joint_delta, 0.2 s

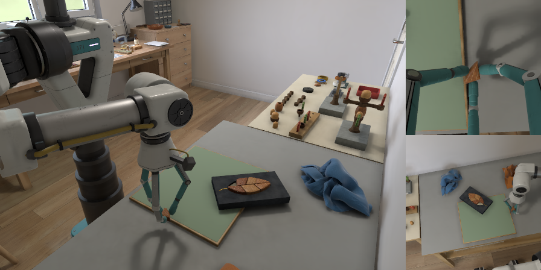R joints 95 47 -94 116 -95 86 13, 440 -122 45, 4 -1 -100, -54 -84 -1, 17, tips 0 -14 199, 13 8 199, -13 8 200. Torso joints 282. Camera 754 -455 515, -46 73 -50, 85 53 0

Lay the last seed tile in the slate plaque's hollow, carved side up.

R520438499485485503327485t500503499i497498499m503498499 T501
